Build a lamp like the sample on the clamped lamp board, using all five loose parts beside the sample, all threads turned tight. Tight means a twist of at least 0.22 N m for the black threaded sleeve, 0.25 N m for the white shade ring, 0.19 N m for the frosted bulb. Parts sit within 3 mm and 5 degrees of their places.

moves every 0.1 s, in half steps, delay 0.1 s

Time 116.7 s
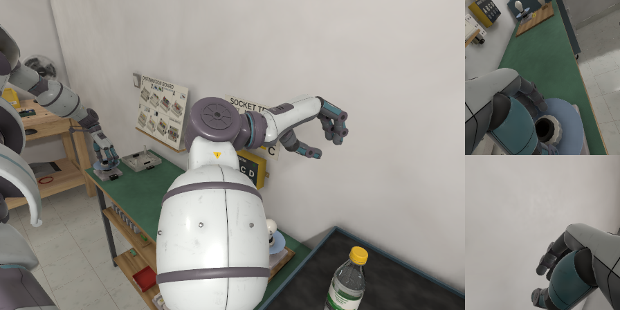C527 R550556371571565525562424521025t521535653i530580655m506581655e495606256 L334677560499600500407500536061t522483654i534402655m509402654e276544504

L500500500501400499500
L499500499501402499500
L497500497503414500500t500499500
L496500499501424501500
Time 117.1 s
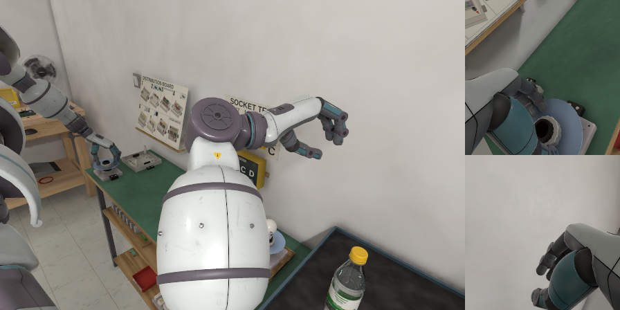C527 R550557371571565525562424521025t521535653i530580655m506581655e495606256 L334677560500600499406500466062t521483654i534402655m509402654e270534497

L499502499500424500500
L500502500500422500500e452528475
L501500499501420501500e464532483
L501498501504410501500e476540494
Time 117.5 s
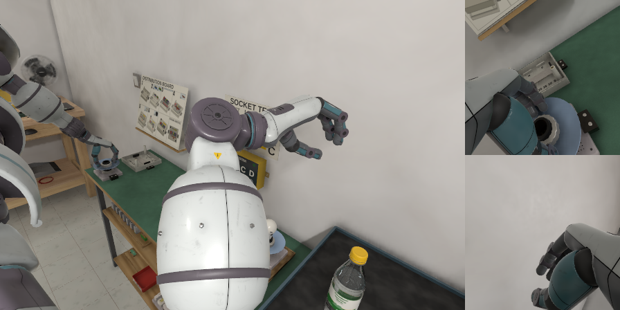C527 R550557371571565525562424521025t521535653i530580655m506581655e495606256 L333678559500600498439499421061t521483654i534402655m509402654e261536491

L503500500501398501500
L503500500501394501500
L501502499500394503500
L500502500500392503500
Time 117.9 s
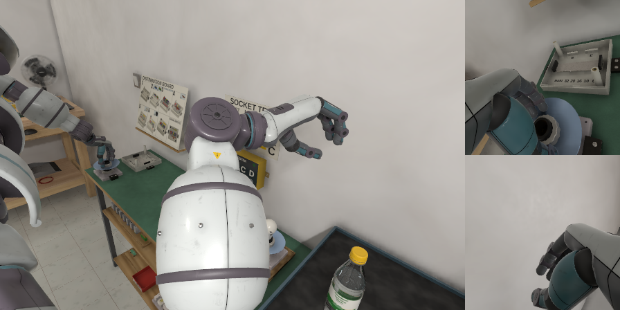C527 R550556371571565525562424521025t521535653i530580655m506581655e495606256 L334677560502600499507499400061t521483654i534402655m509402654e258547492

L500502500500392503500
L500504500499392504500
L501504499499394504500t500498500i500502500m500501501
L501504499499394504500t500495500i500505500m500504501
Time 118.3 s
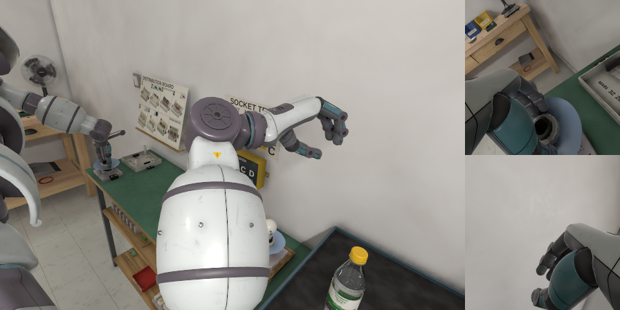C527 R550556371571565525562424521025t521535653i530580655m506581655e495606256 L333677560502600501576499435061t521483654i534402655m509402654e262568498

L501504499497398503500m500505500
L501504499497428503500t500495500i500505500m500506500
L501502499497464503500t500495500i500505500m500501500
L503500497497486503500i499500500
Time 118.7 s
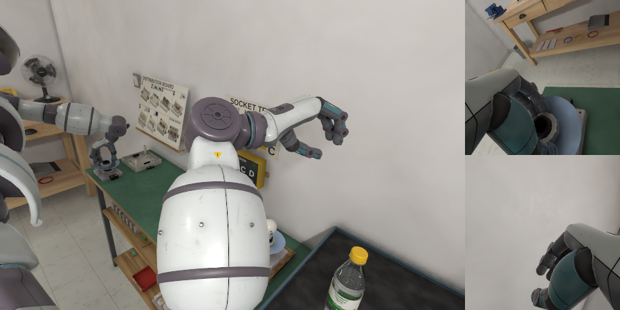C527 R550557372571565525562424521025t521535653i530580655m506581655e495606256 L333678560501600501600499498052t522478654i534406655m509406655e270588502

L501500499t500498499i499502499m500503499
Lt501492498i499505499m500507498
Lt501485497i499509498m500510497
L501500499500508500500t501483497i499510499
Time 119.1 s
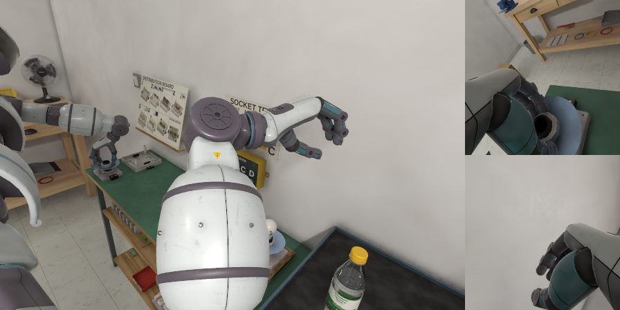C527 R550556371571565525562424521025t521535653i530580655m506581655e495606256 L333678560500600500600500504050t521477653i534407654m509406655e271590502

L501500499500544500500m499510498
L500498500500584500500
L500498500501604499500
L501500499501608499500m500509498
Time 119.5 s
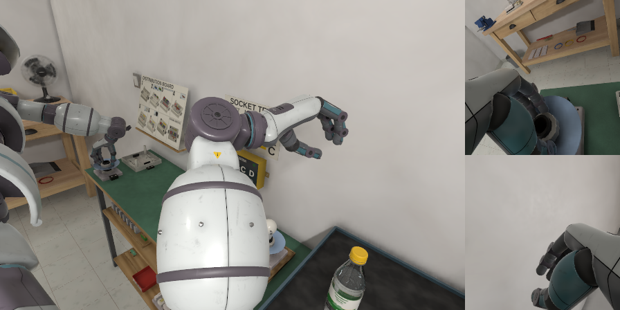C527 R550556371571565525562424521025t521535653i530580655m506581655e495606256 L333678560500600499596500473048t521476653i534408655m509408654e267583501

L501500499501608499500
L500500500501608499500
L501500501500608497500e479384470
L501500501500606497500
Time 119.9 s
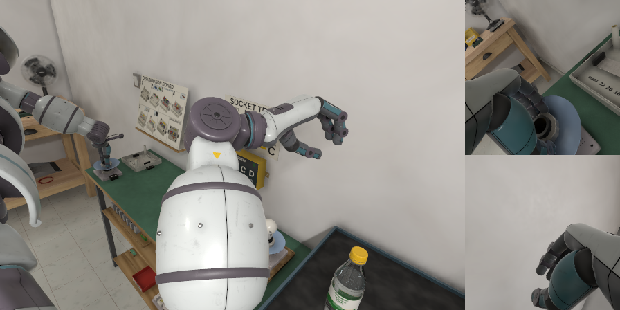C527 R550556371571565525562424521025t521535653i530580655m506581655e495606256 L333679560498600500547501412048t521476653i533408655m509408655e260559496

L501500501498606496500
L501500501498608496500
L501500501498606496500
L501500501500602497500t504482497
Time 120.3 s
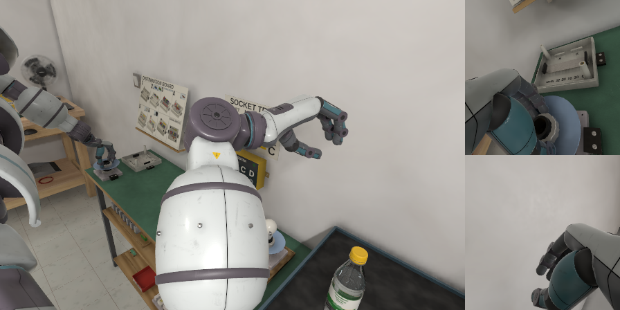C527 R550556371571565525562424521025t521535653i530580655m506581655e495606256 L333679559498600500470500405048t520477653i533409655m509408654e259541491

L503500500500602497500
L504500501497602497500
L504500501497604497500e544512535
L506500500497606497500
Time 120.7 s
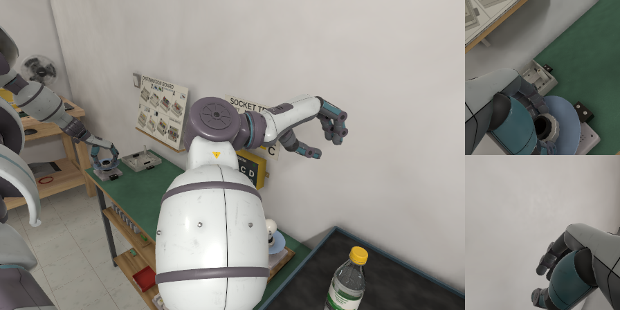C527 R550556371572565525562424521025t521535653i530580655m506581655e495606256 L333679559499600501412500452048t521477653i533410654m509409654e266535495

L506500500496606499500
L504500501497602500500t502481497i500505499m500505498
L503500500497584500500
L503500500497558500500e501562514
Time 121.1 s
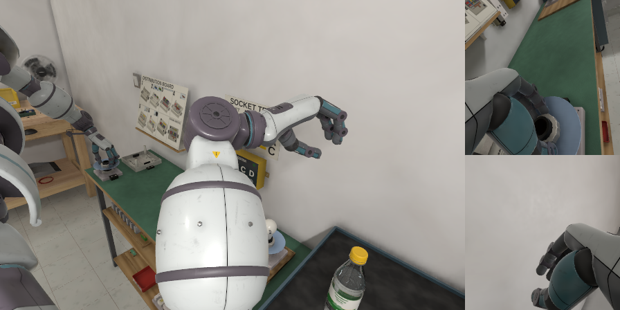C527 R550556371572565525562424521025t521535653i530580655m506581655e495606256 L333679560500600501404500528048t522479653i533411654m509411654e272545502

L503500500497544500500e493560507
L503500500500542500500
L503500500500542500500
L503500500499540499500t500480497i499506499
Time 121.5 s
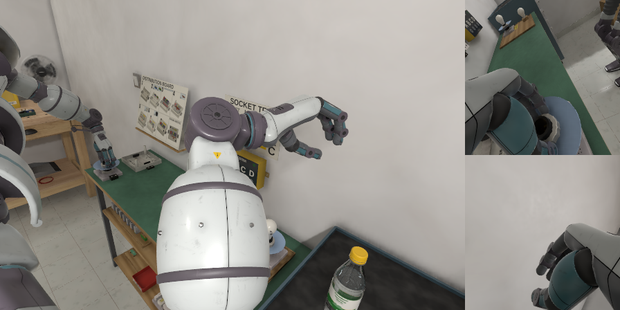C527 R550556371571565525562424521025t521535653i530580655m506581655e495606256 L333679560500600501422499563048t522478653i534410654m509410654e272556504

L503500500497540500500
L504500498499540501500e559476527
L504500498500540500500e568468529
L506500500499542499500
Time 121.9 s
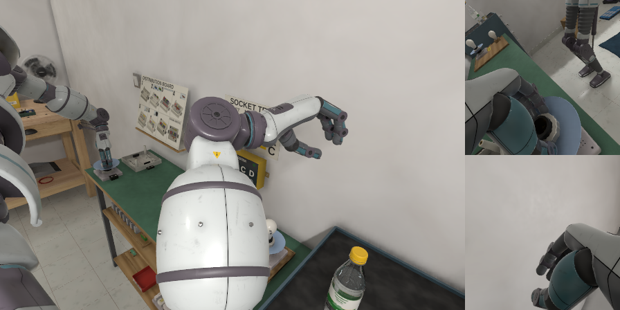C527 R550556371572565525562424521025t521535653i530580655m506581655e495606256 L333679560500600500445500583048t522478653i533410654m509409654e280557508

L504500498500564500500
L504500498500588500500t499484498i500506499m500505499
L504500498499602501500t500493499i500502499m500502499
L504500498499604501500t500501500i500499500m500499500
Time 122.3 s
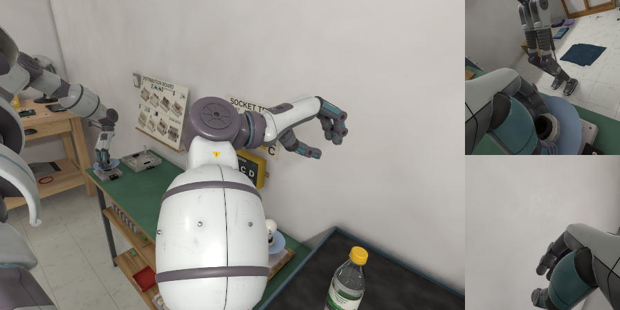C527 R550556371572565525562424521025t521535653i530580655m506581655e495606256 L333679560501600501489499599048t522478653i534410654m509409654e294552514

L504500498499578501500
L504500498500544503500t499501500m500499500
L503500500500518503500i500499500m500498500
L501500501t499502500i500498500m500497500
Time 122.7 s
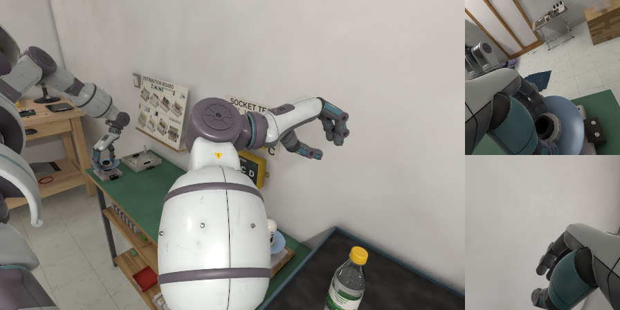C527 R551557371571565525562424521025t521535653i530580655m506581655e495606256 L333679559500600500545500590051t523480653i534408654m509409654e305548516

L500502503500500500500t498505500i500493500m500494500
hold
Lt498506500m500496500
L500502500500496500500i500496500
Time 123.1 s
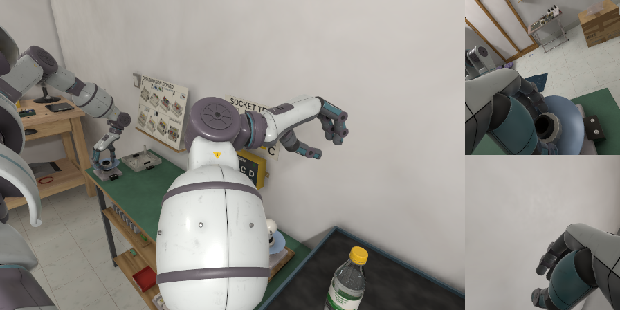C527 R550556371571565525562424521025t521535653i530580655m506581655e495606256 L334679559500600500547500588057t522481653i534404654m509403654e306547516

L500502500500464500500
L499500501500422500500
L497500503501398499500t500503500
L499498501501394499500
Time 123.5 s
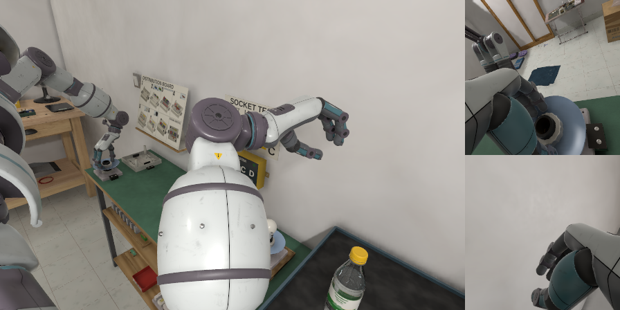C527 R551557371571565525562424521025t521535653i530580655m506581655e495606256 L334678559499600500530500595062t520484653i534402654m509402654e302549516

L497498500500404497500t501501500
L499498499500418497500t501499500i500500501
L501498499500428497500t501497500i500501500e429508471
L503500500500432497500e455482475
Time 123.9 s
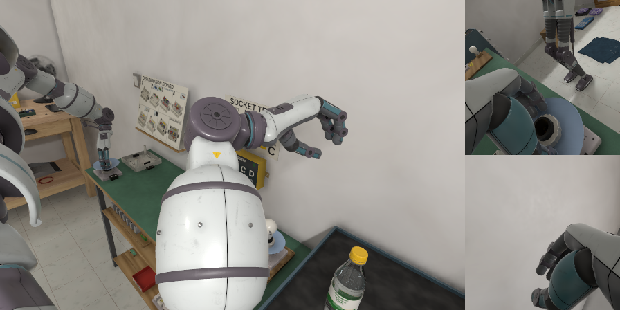C527 R550556371571565525562424521025t521535653i530580655m506581655e495606256 L333678559499600500453499588065t521486653i534401655m509402654e285553510

L501500501500434497500
L500498503501436499500
L500500500501434499500t500499500
L500500500501424499500e479448475
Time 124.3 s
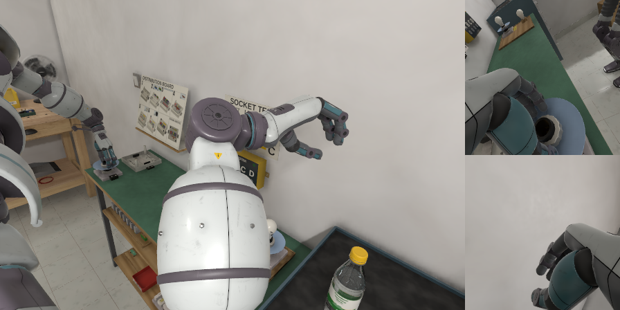C527 R550557371571565525562424521025t521535653i530580655m506581655e495606256 L334678559499600500417499556062t521484653i534402654m509402654e277549505

L500500500500414497500
L500498500501404499500
L500500500501398499500
L497500500501402499500
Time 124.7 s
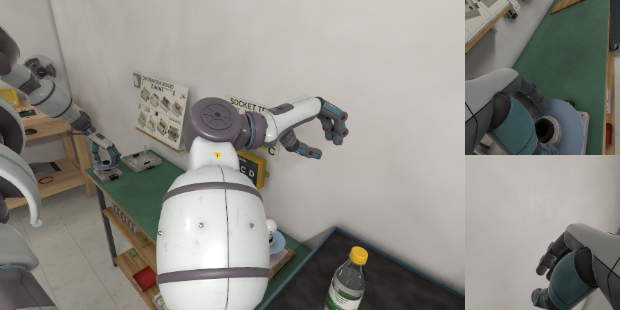C527 R550557371571565525562424521025t521535653i530580655m506581655e495606256 L334678560500600500400500497061t521483653i534402654m509402654e272538500

L496502499500410500500t501499500
L497500500501414501500
L500500500501414501500e449522470
L501500499503412500500
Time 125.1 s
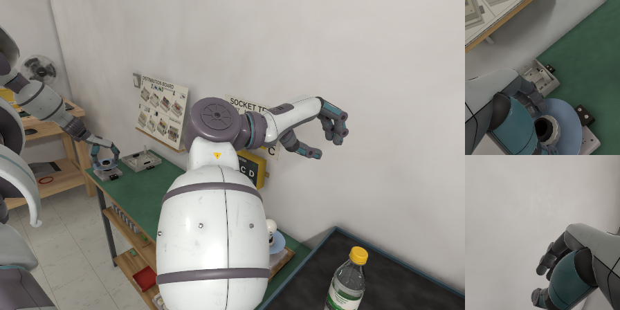C527 R550556371571565525562424521025t521535653i530580655m506581655e495606256 L333678560500600499425499434061t521483653i534402654m509402654e264535493

L501500501503404500500e470542491
L501500501501398501500
L501500501500394503500
L503502500500392503500
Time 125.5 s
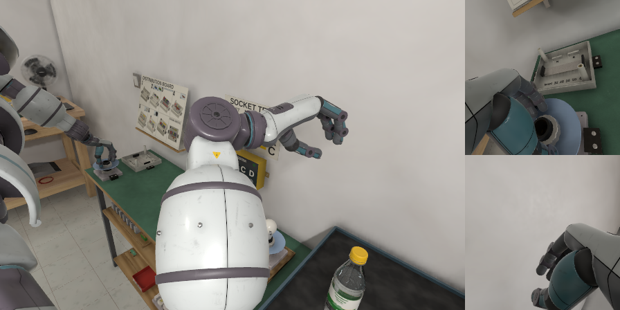C527 R550556371572565525562424521025t521535653i530580655m506581655e495606256 L333678560501600499485500401061t521483653i534402654m509402654e258543491

L501502501502392504500
L500502500502394504500
L500504500499394504500
L500504500497392503500t500499500i500501500m500501500
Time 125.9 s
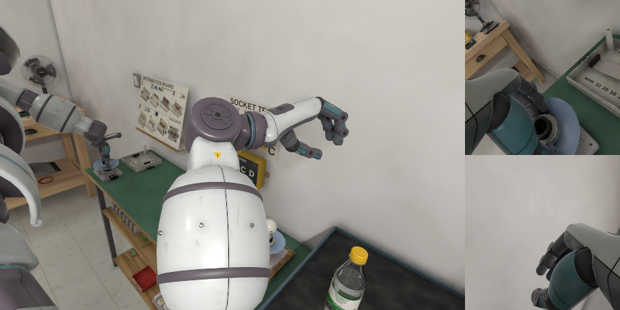C527 R550557371571565525562424521025t521535653i530580655m506581655e495606256 L333678560502600500560499420061t521483653i534402654m509401654e260562496

L500506500497392503500t500495500i500505500m500504500
L501506501499396504500
L501506499499426504500t500495500i500505500m500504500
L501502499497460503500t500496500i500505500m500500501
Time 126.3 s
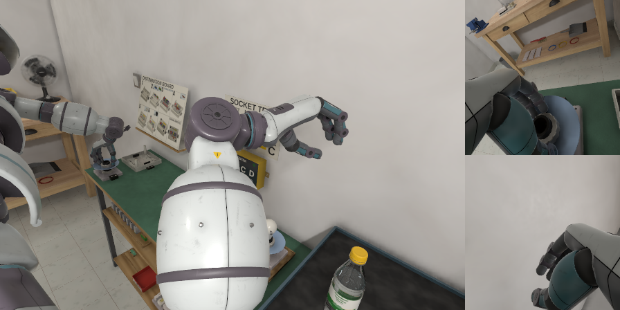C527 R550556371571565525562424521025t521535653i530580655m506581655e495606256 L333678560502600501599499486054t521479653i534405654m509404654e268585501

L501502499499484501500t500497500i500499500
Lt500497500m500499500
Lt501496500i499503500m500503499
Lt501490498i499508499m500507498
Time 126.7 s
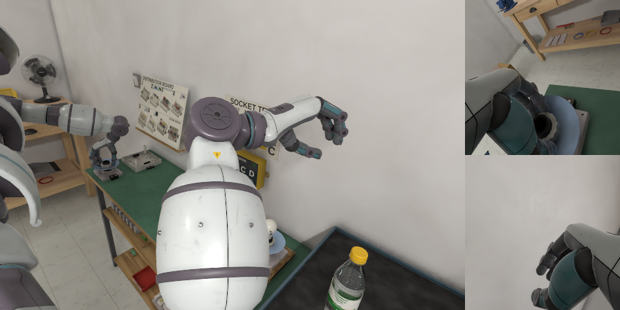C527 R550556371571565525562424521025t521535653i530580655m506581655e495606256 L334679560501600500600499504051t521476653i534405655m509404655e271590502

L500502500499504501500t501485497i499512499m500510498
L500500500500542500500t501485497i499511498
L500500500500584500500t501484497i499511498m500509498
L500500500501606501500
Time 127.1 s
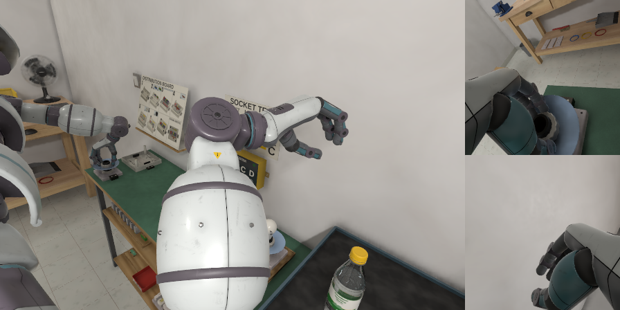C527 R550557372571565525562424521025t521535653i530580655m506581655e495606256 L334679560500600500600500492047t521474653i534407655m509406654e270588502

L500500500501610499500
L500500500501612499500m500508498
L501500501501612499500e472376472
L501500501500608497500
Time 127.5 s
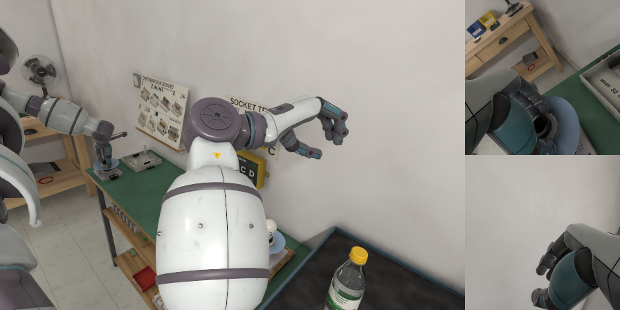C527 R550556371571565525562424521025t521535653i530580655m506581655e495606256 L333679559499600500571500430047t520475653i534408654m509407654e261566498

L500500500500606497500
L501500501500606497500
L501500501500606497500t504483497
L501500501498604496500
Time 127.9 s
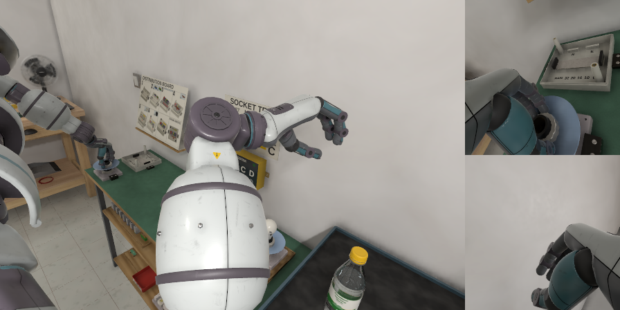C527 R550556371571565525562424521025t521535653i530580655m506581655e495606256 L333679559498600500489500401047t519475653i534409654m508407654e259545492

L501500501498602496500
L504500501498604496500
L506500503500608497500e538502529
L507500501497610497500
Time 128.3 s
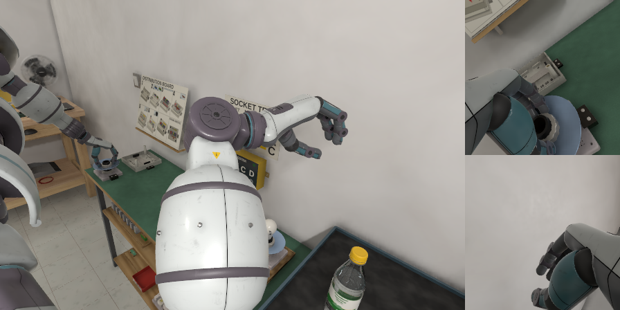C527 R550556371572565525562424521025t521535653i530580655m506581655e495606256 L333679559499600501422499437047t520476653i534409654m508408654e264536493

L506500500497610497500i499506499m500505499
L506500500497604497500
L506500500499594499500
L506502500497584500500
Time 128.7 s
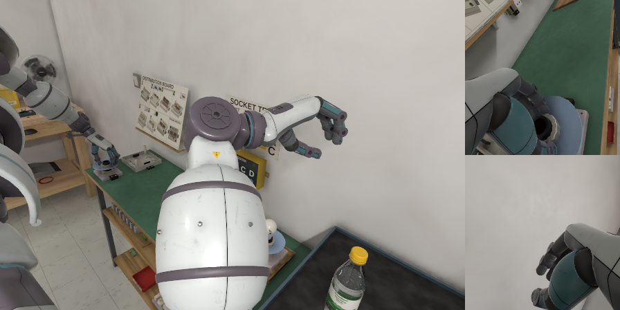C527 R550556371572565525562424521025t521535653i530580655m506581655e495606256 L333679560500600501401500513047t522478653i534411654m508410654e270544500

L504500498497566500500m501503499
L503500500497546500500
L504500498499536499500t500480497
L503500500499534499500
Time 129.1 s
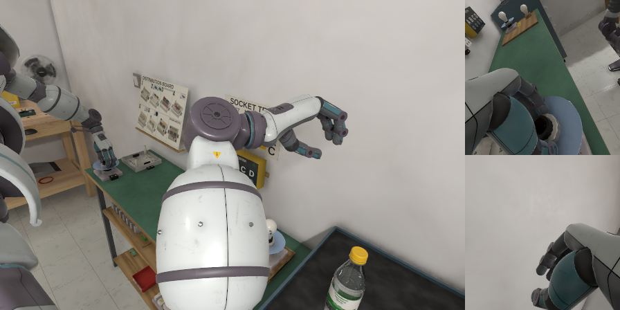C527 R550556371571565525562424521025t521535653i530580655m506581655e495606256 L333679560500600501418499557047t523478653i534410654m508410654e271557503

L503500500499534499500
L504500498499540499500e555480529
L506502497499550499500e584460539
L506502497499558501500t499482497i499508499m500505499
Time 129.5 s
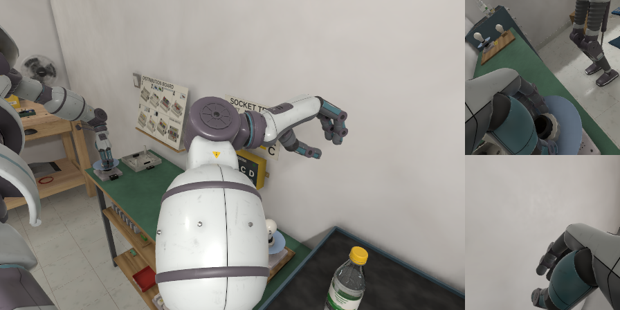C527 R550556371572565525562424521025t521535653i530580655m506581655e495606256 L333679560500600501439500579047t523476653i534409654m509408654e276559507

L506502497499562501500
L504502498497578500500
L504502498499596499500
L504502498499578501500t497482497
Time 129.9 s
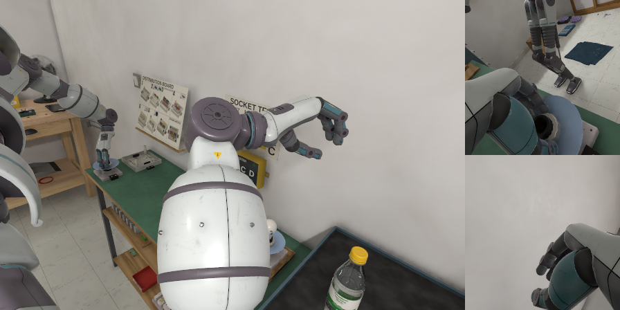C527 R550556371571565525562424521025t521535653i530580655m506581655e495606256 L333679560500600501483499599047t524476653i534409654m508409654e293553513

L503502497499544501500t492482496
L504502498497520500500t488482496
hold
Lt485483496
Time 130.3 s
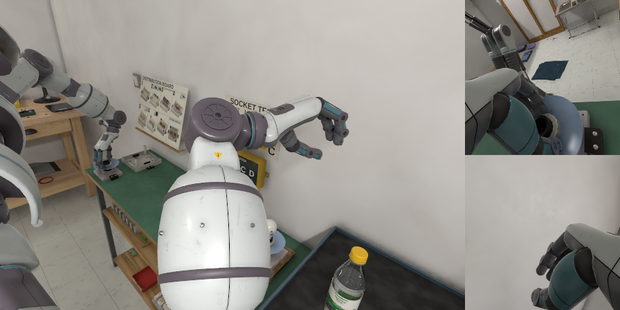C527 R550557371571565525562424521025t521535653i530580655m506581655e495606256 L333679560500600500521500598045t531475653i533409655m508410654e301551515

L506502497500502500500
hold
L506502497499504499500
L506502497499512499500
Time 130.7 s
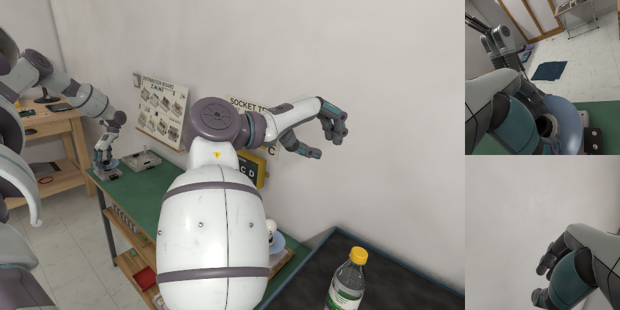C527 R550556371571565525562424521025t521535653i530580655m506581655e495606256 L333679560499600501521500598046t530475653i533409655m508410654e301550516

L506502497499524499500
L507502498499528499500
L508502497499524499500
L510502495500516500500t484483496i501506499m502505499
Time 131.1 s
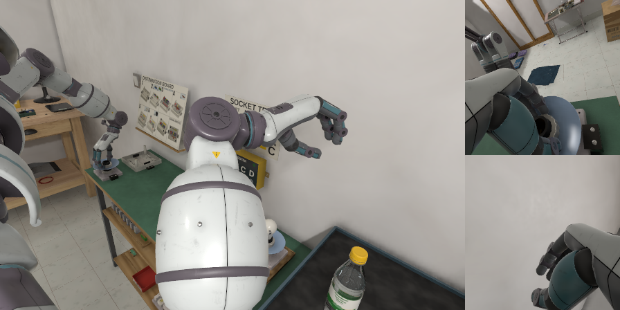C527 R550556371572565525562424521025t521535653i530580655m506581655e495606256 L332679560500600500532500595045t530475653i533410654m508409654e303550516

hold
hold
L508500497499502499500t492491498i499503499m501503499
L508498497t498498500i499500500m500501500
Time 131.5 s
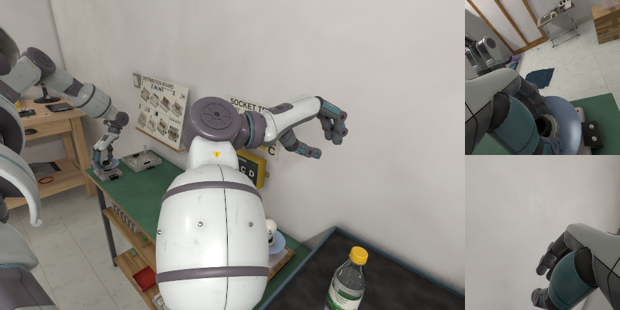C527 R550556371572565525562424521025t521535653i530580655m506581655e495606256 L332679560499600501537500593044t531475653i535411654m509409654e304549516

L508498497499502499500t500501500i499499500m499500500
L508498497i499499500m499499500
Lt498501500i500499500
Li500499500m500498500
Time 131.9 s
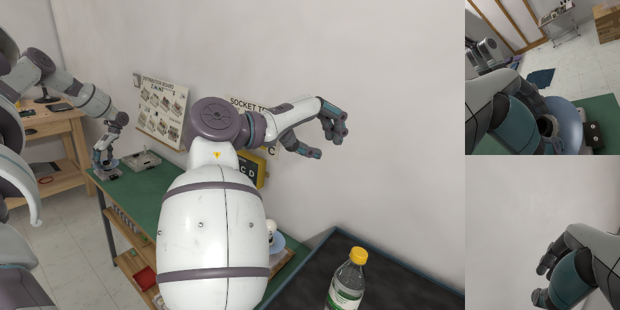C527 R550556371571565525562424521025t521535653i530580655m506581655e495606256 L333679559500600500537500593047t534477653i534409654m508409655e304549516

Lt496503500i500496500m500495500
Lt490508500i499490500m501492500
Lt487513500i499488500m501491500
Lt485512499i500492500m501492500
